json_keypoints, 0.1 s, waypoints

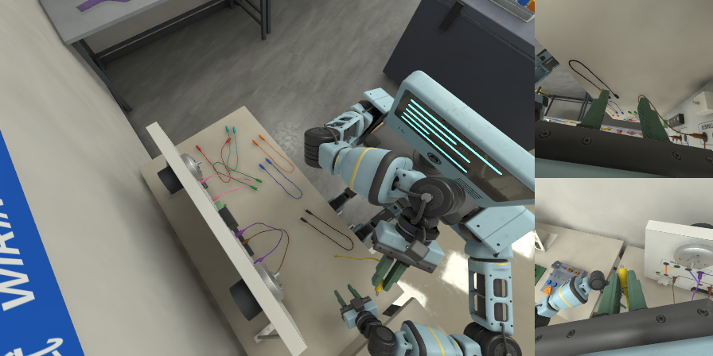R 476 122 578, 64 37 -67, 50 -87 0, 12. L 469 180 135, -17 -64 -75, 96 -26 0, 44. Base. Camera 657 -27 1133, -22 -30 -93, -80 60 -1
{"right": {"points": [398.2, 77.5, 658.1, 467.7, 135.3, 577.6, 483.4, 107.9, 577.8]}, "left": {"points": [489.5, 256.8, 224.6, 499.8, 171.1, 135.2, 437.8, 188.1, 134.9]}, "base": [0.0, 0.0, 0.000]}

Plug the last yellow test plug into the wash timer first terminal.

{"right": {"points": [397.8, 77.1, 658.3, 470.3, 130.4, 578.3, 480.5, 112.9, 578.4]}, "left": {"points": [487.8, 247.8, 219.6, 497.5, 162.7, 129.7, 435.6, 180.2, 129.4]}, "base": [0.3, -0.3, 0.000]}
